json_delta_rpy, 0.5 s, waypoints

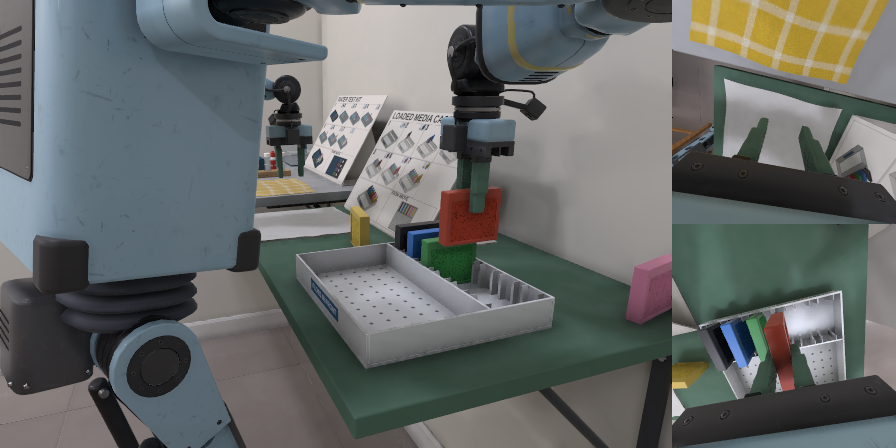R 336 -299 153, 0 0 -100, -41 -91 0, 20. L 490 312 113, 0 -1 -100, 91 -42 0, 44. Base. Camera -276 -643 308, 67 69 -27, 71 -70 -1

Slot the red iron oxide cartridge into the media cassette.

{"right": {"position": {"x": 0.6, "y": 1.0, "z": -28.9}, "rotation": {"roll": 0.0, "pitch": 0.0, "yaw": 0.1}, "grip": 0.00}, "left": {"position": {"x": 0.1, "y": -0.1, "z": 0.2}}, "base": {"forward": -0.1, "left": -0.1, "turn_left": 0.0}}
